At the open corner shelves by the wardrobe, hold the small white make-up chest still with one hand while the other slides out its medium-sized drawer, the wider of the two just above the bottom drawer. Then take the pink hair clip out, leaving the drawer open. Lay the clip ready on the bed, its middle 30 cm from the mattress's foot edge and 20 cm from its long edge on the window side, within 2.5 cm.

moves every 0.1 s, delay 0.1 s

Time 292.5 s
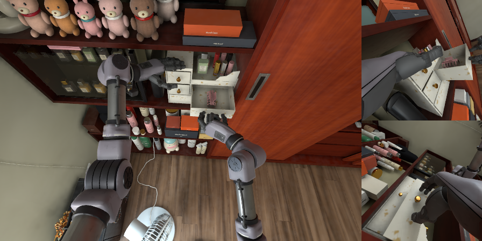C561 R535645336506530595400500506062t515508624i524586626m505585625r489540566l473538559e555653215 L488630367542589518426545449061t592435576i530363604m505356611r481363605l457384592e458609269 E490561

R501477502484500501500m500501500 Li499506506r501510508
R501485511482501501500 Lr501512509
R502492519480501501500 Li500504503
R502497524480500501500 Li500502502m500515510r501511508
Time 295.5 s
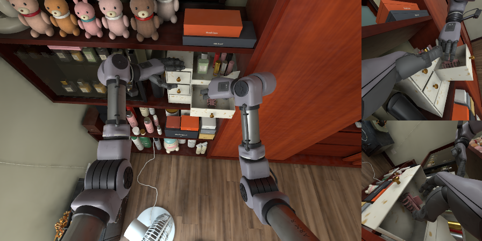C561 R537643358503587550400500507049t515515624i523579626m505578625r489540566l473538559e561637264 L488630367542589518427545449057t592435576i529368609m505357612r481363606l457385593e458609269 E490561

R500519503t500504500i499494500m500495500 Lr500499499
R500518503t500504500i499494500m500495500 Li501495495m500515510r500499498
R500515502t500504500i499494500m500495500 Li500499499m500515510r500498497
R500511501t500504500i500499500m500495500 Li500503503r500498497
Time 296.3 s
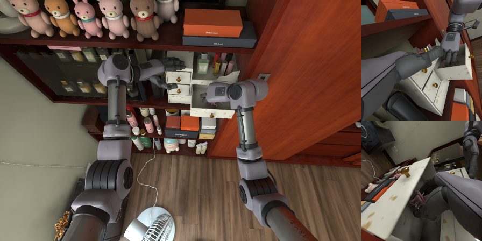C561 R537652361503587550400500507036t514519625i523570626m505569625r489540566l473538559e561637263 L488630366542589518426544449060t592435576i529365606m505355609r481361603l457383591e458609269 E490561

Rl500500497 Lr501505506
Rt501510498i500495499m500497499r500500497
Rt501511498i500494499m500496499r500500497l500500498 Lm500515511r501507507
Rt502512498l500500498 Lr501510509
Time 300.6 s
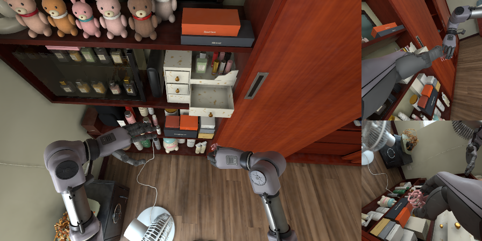C561 R542672303490581558402500483034t514520624i523570625m505569625r488543556l472541551e583651206 L463642300539591513425539446055t592435576i528371611m505359613r481364606l458387595e440650216 E490561

B496492478
B495491474
B494489470
B493488466
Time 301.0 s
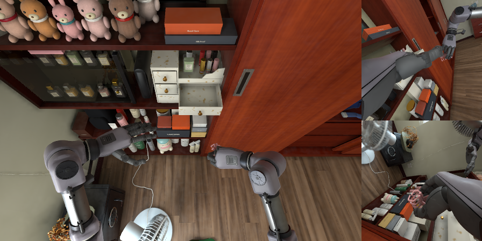C561 R542672303490581558402500483034t514520624i523570625m505569625r488543556l472541551e583651205 L463642300539591513425539446055t592435576i528371611m505359613r481364606l458387595e441650217 E490561

B492486461
B492485456
B491483453
B490482450
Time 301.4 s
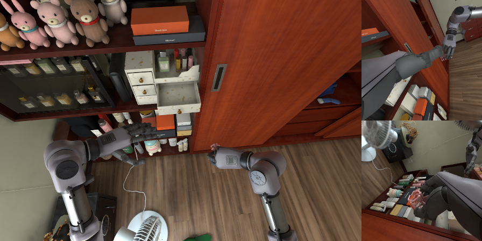C561 R542672303490581558402500483034t514520624i523570625m505569625r488543556l472541551e584651204 L463642300539591512425539446055t592435576i528371611m505359613r481364606l458387595e442650217 E490561

B489481446
R500500499 B488480442
B488479440
B487477435
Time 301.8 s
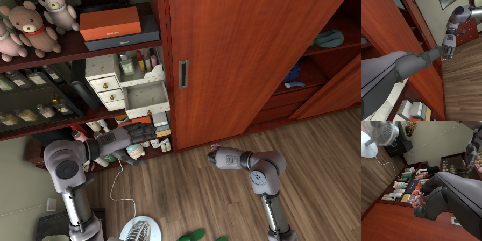C561 R542672303490581558402500483034t514520624i523570625m505569625r488543556l472541551e584651204 L463642300539591512425539446055t592435576i528371611m505359613r481364606l458387595e442650217 E490561

B486476432
B486476431
B485474427
B484474425
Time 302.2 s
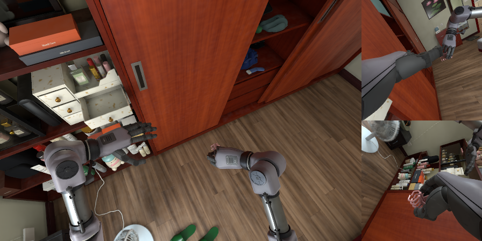C561 R542672303490581558402500483034t514520624i523570625m505569625r488543556l472541551e584651203 L463642300539591512425539446055t592435576i528371611m505359613r481364606l458387595e442650218 E490561

B484473422
B483472419
B483472419
B482471416
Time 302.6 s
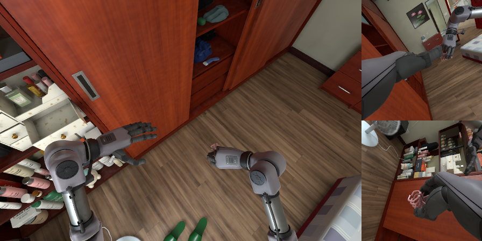C561 R542672303490581558402500483034t514520624i523570625m505569625r488543556l472541551e585651203 L463642300539591512425539446055t592435576i528371611m505359613r481364606l458387595e443650218 E490561

B482470414
B482470413
B482470412
B481470413
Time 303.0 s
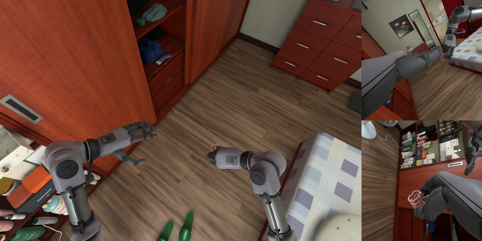C561 R542672303490581558402500483034t514520624i523570625m505569625r488543556l472541551e585651203 L464642300539591512425539446055t592435576i528371611m505359613r481364606l458387595e443650218 E490561

B481469412
B481469411
B481469411
B481469410
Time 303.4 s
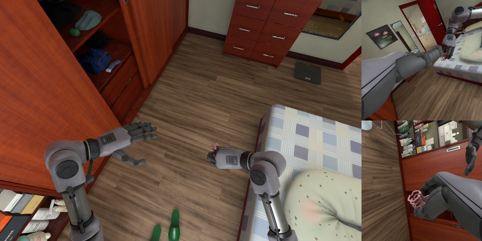C561 R542672303490581558402500483034t514520624i523570625m505569625r488543556l472541551e585651203 L464642300539591512425539446055t592435576i528371611m505359613r481364606l458387595e443650218 E490561

Rt502508499m500497499l500500501 B481469410
B481469410
B481469411
B482470413
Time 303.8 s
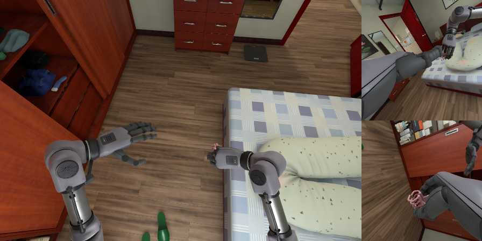C561 R542672303490581558402500483034t515520624i523570625m505569625r488543556l472541551e585651203 L464642300539591512425539446055t592435576i528371611m505359613r481364606l458387595e443650218 E490561

B482470413
B483471417
Rt500510498m500496498 B482471417
Rt500509499m500497499l500500499 B483473420
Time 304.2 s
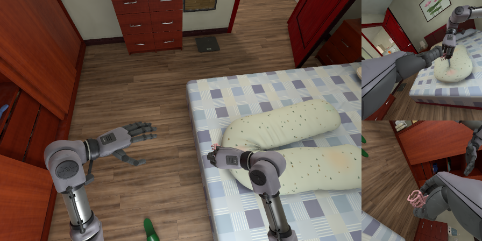C561 R542672303490581558402500483034t515520624i523570625m505569625r488543556l472541552e584651203 L464642300539591512425539446055t592435576i528371611m505359613r481364606l458387595e442650218 E490561

Rt500510498 B483473420
Rt501511498i500494499m500496499 B484473422
Rt501512498 B485474426
Ri500493499 B485474427
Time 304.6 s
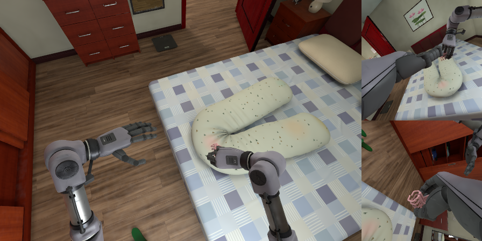C561 R542672303490581558402500483034t514521624i523570625m505569625r488543556l472541551e584651203 L463642300538591512425539446055t592435576i528371611m505359613r481364606l458387595e442650218 E490561

B486476431
Rt502511498m500495498 B487477435
B487478437
R500500500500500500500 B488479440
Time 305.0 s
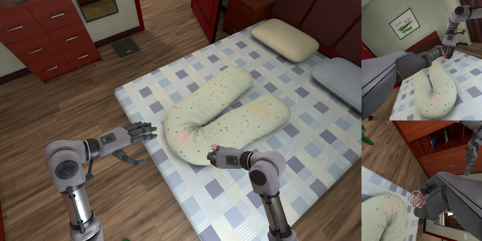C561 R542672303490581558402500483034t514521624i523570626m505569625r488543556l472541551e584651204 L463642300538591512425539446055t592435576i528371611m505359613r481364606l458387595e442650217 E490561

Rt501507499i500495499m500497499 B489481444
B490482448
Rt500509499i500494499 B490483452
Rt500510498m500496499 B491484455
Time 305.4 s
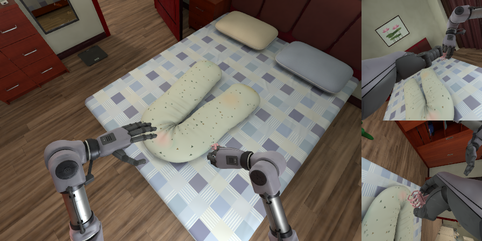C561 R542672303490581558402500482034t515520624i523570626m505569625r488543556l472541551e584651204 L463642300538591512425539446055t592435576i528371611m505359613r481364606l458387595e442650217 E490561

Rt500508498i500495499m500497499 B492486460
B493487464
Rt502510499i500494499 B494489469
Rt502508499i500495499 B495490472
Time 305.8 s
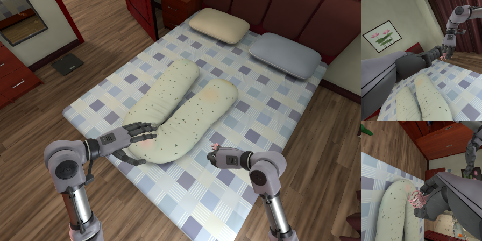C561 R542672303490581558402500482034t514521624i523570626m505569625r488543556l472541551e584651205 L463642300539591512425539446055t592435576i528372611m505359613r481364606l458387595e441650217 E490561

B496491476
Rt501508499 B496493481
B497495486
B498497490
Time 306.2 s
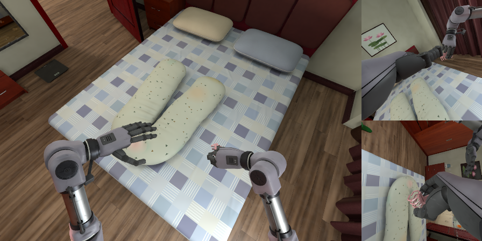C561 R542672303490581558402500483034t515520624i523570626m505569625r488543556l472541551e583651205 L464642300539591513425539446055t592435576i528371611m505359613r481364606l458387595e440650216 E490561

B499498495
hold
hold
hold
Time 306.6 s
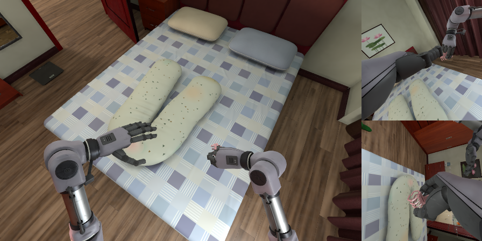C561 R542672303490581558402500483034t515520624i523570626m505569625r488543556l472541551e583651206 L463642300539591513425539446055t592435576i528371611m505359613r481364606l458387595e440650216 E490561

R500501500 L500501500
R500506500e500506500 L500506500e500506500
R500513500e500513500 L500513500e500513500
R500519500e500519500 L500519500e500519500
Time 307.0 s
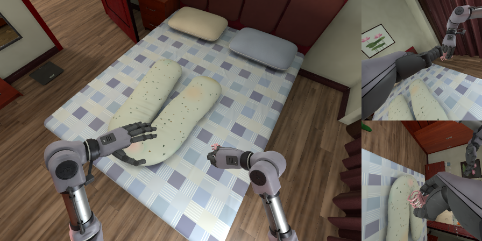C561 R542672303490581558402500483034t515520624i523570626m505569625r488543556l472541551e583652206 L463642300539591513425539446055t592435576i528371611m505359613r481364606l458387595e440651216 E490561

R500523500e500521499 L500524500e501521499
R500525500e499521499 L500525500e501522498
R500524500e499521499 L500524500e501521498
R500521500e500521500 L500521500e500521500
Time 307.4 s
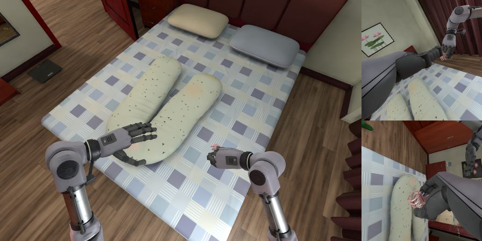C561 R542673303490581558402500483034t515520624i523570626m505569625r488543556l472541551e582652205 L463644300539591513425539446055t592435576i528371611m505359613r481364606l458387595e440651215 E490561

R500520500e501521500 L500519500e500521501
R500520500e501521500 L500520500e500521501
R500521500e500521500 L500521500e500521500
R500521500e500521500 L500521500e500521500
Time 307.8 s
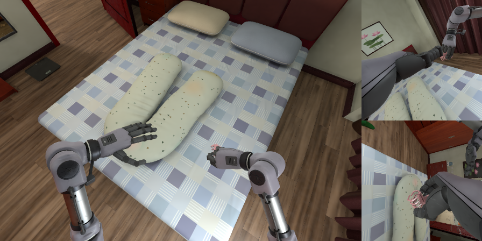C561 R542673303490581558402500483034t515520624i523570626m505569625r488543556l472541551e582652205 L463644300539591513425539446055t592435576i528371611m505359613r481364606l458387595e440651215 E490561

R500521500t500508499m500498500l500500501e500521500 L500521500e500521500
R500521500e500521500 L500521500e500521500
R500521500e500521500 L500521500e500521500
R500519500e500520500 L500519500e500520501
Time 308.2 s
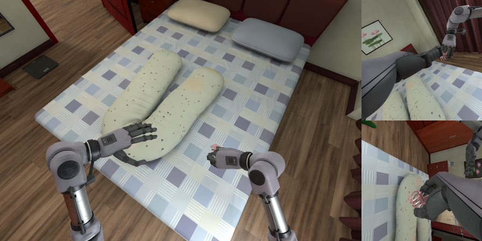C561 R542673303490581558402500483034t514521624i523570626m505569625r488543556l472541551e582652205 L463644300539591513425539446055t592435576i528371611m505359613r481364606l458387595e440651215 E490561

R500520500e500521500 L500520500e500521500
R500519500e501521500 L500519500e500521501
R500514500e502520502 L500513500e499519503
R500507500e502512501 L500507500e499511503
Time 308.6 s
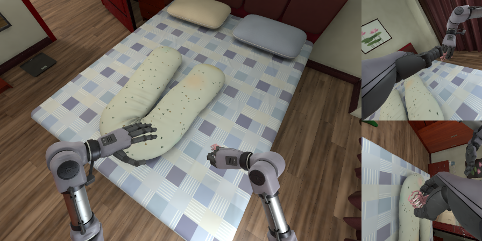C561 R542673303490581558402500483034t514521624i523570626m505569625r488543556l472541552e583652206 L463643300539591513425539446055t592435576i528372611m505359613r481364606l458387595e440651216 E490561

hold
hold
hold
hold
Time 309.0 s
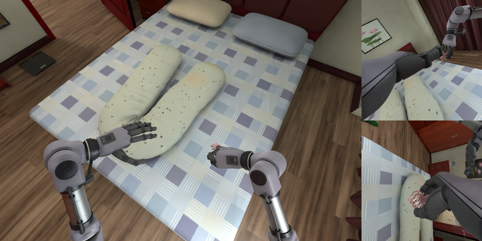C561 R542672303490581558402500483034t514521624i523570626m505569625r488543556l472541552e583651206 L463642300539591513425539446055t592435576i528371611m505359613r481364606l458387595e440650216 E490561

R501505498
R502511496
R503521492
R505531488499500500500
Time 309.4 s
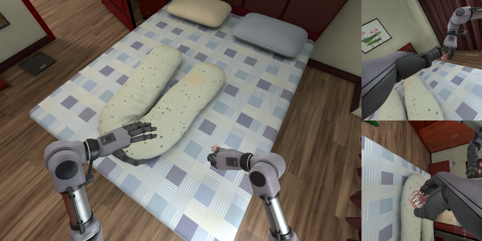C561 R542676302490581558402500483034t514521624i523570626m505569625r488543556l472541552e583650203 L463642300539591513425539446055t592435576i528371611m505359613r481364606l458387595e440650216 E490561

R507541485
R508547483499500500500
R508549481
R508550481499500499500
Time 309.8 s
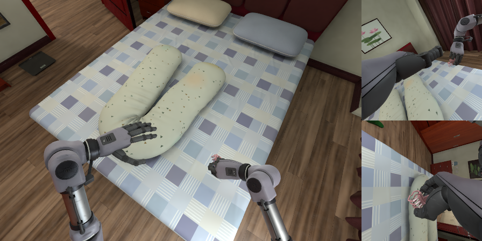C561 R546695295490582557402500483034t514521624i523570626m505569625r488543556l472541552e585649195 L463642300539591513425539446055t592435576i528371611m505359613r481364606l458387595e440650216 E490561

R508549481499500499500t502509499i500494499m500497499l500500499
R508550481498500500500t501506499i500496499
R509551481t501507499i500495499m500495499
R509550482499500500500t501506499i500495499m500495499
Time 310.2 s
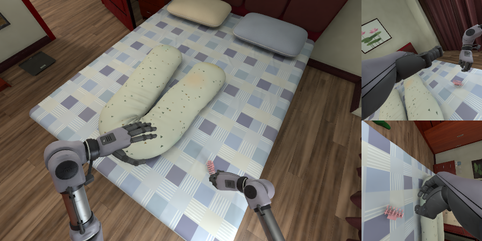C561 R549717287490583555402500483021t515529623i522565624m505565624r488543556l472541551e584648192 L463642300539591513425539446055t592435576i528371611m505359613r481364606l458387595e440650216 E490561

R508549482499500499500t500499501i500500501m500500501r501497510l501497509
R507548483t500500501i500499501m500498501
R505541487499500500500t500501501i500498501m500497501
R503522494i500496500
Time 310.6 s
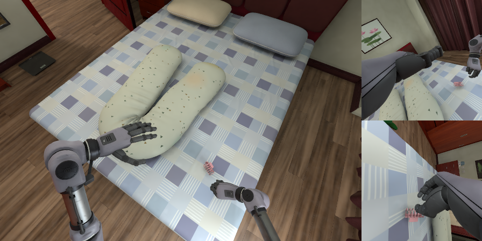C561 R552737280490583554402500483016t515531624i522562625m505562625r489540565l473537559e583649194 L463642300539591513425539446055t592435576i528371611m505359613r481364606l458387595e440650216 E490561

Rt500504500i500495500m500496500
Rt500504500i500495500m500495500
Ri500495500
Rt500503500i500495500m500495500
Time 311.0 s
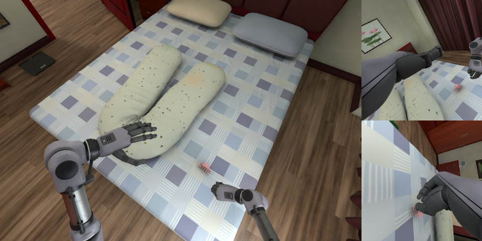C561 R552738279490584554402500483006t516535624i521556625m505556625r489540566l473538560e582649195 L463642300539591513425539446055t592435576i528371611m505359613r481364606l458387595e440650216 E490561

Rt499504500i499495500m500495500
R500500501t499499500i500504500m500504500
R499499503500498500500t500494500i501510500m500509500
R498497505500496500500t500490500i501514500m500512500
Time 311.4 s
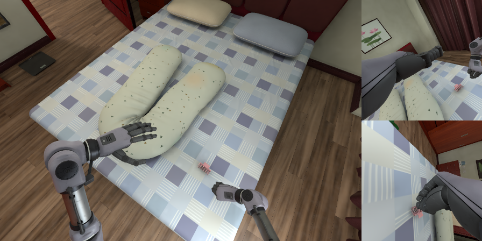C561 R552738280490584554402500482007t515535624i521557625m505558625r489540566l473538560e582649195 L463642300539591513425539446055t592435576i528371611m505359613r481364606l458387595e440650216 E490561

R497493510500493500500t500489500i501512500m500512500
R496491516499490499500t500489500i501511500m500511500
R495488521499487499500t500488500i501510500m500511500
R493487524499485500500t500488500i501511500m500511500
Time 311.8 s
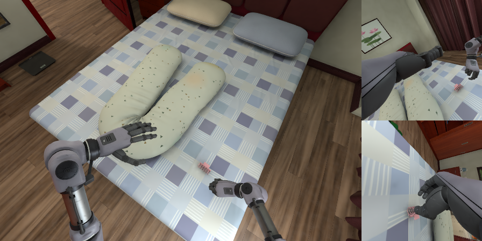C561 R550734286483584551405500468036t515522624i523573626m505573625r489540566l473538560e582651202 L463642300539591513425539446055t592435576i528371611m505359613r481364606l458387595e440650216 E490561

R493486524499484499500t500488500i501511500m500511500
R493486524499484499500t500489500i501511500m500511500
R492486523498484499500t500489500i501510500m500511500
R493486524498484499500m500507500
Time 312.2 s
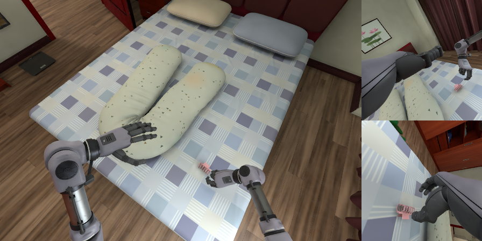C561 R547729295473585545415501447065t515507624i524587626m505587625r489540566l473538560e580652217 L463642300539591513425539446055t592435576i528371611m505359613r481364606l458387595e440650216 E490561

R493486525498484499500
R493486524499485500500
R493487521499487500500
R494489517499488499500
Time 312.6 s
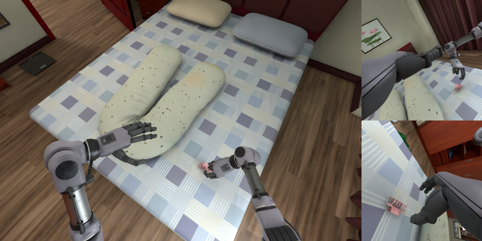C561 R544723305464586536429500430072t515503624i524590626m505590625r489540566l473538560e575650233 L463642300539591513425539446055t592435576i528371611m505359613r481364606l458387595e440650216 E490561

R496493512499491499500
R498495508499495500500
R499498503500498500500
hold
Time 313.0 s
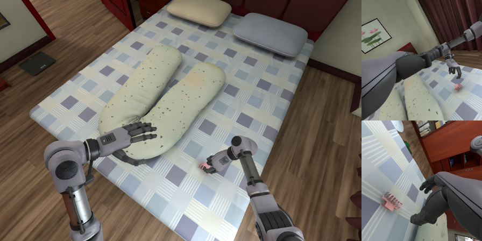C561 R542720309461586532436500423072t515503624i524590626m505590625r489540566l473538560e572649239 L463642300539591513425539446055t592435576i528371611m505359613r481364606l458387595e440650216 E490561

hold
hold
hold
R500504500e500504501 L500504500e500504500
R500512500e500512501 L500512500e500512500
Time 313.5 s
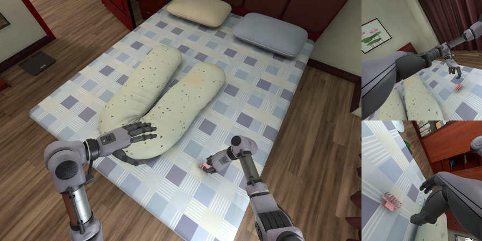C561 R542720308462586533436500423072t515503624i524590626m505590625r489540566l473538560e572649239 L463642300539591513425539446055t592435576i528371611m505359613r481364606l458387595e440650216 E490561

R500520500e500519502 L500520500e500519500
R500525500e499521503 L500525500e501522498
R500527500e499521503 L500526500e501522497
R500523500e499521501 L500523500e501522499
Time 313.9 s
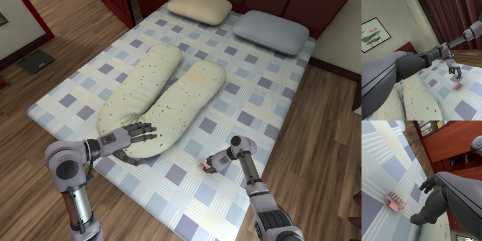C561 R542722308462586533436500423072t515503624i524590626m505590625r489540566l473538560e572650240 L463644300539591513425539446055t592435576i528372611m505359613r481364606l458387595e440651215 E490561

R500520500e500521500 L500521500e500521500
R500519500e500521500 L500519500e500521501
R501519500e500520500 L500519500e500520500
R501518500e501520500 L500518500e500520501
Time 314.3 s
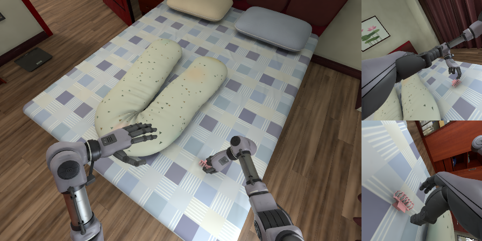C561 R542722308462586533436500423072t515503624i524590626m505590625r489540566l473538560e572650240 L463644300539591513425539446055t592435576i528371611m505359613r481364606l458387595e440651215 E490561

R500513500e501520498 L500513500e499519503
L500505500
hold
hold
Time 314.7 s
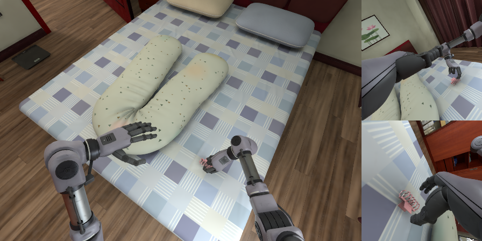C561 R542720308462586533436500423072t515503624i524590626m505590625r489540566l473538560e572649239 L463642300539591513425539446055t592435576i528371611m505359613r481364606l458387595e440650216 E490561

hold
hold
R499505500t500503500i500498500m500498500
R497511501t500506500i500496500m500495500
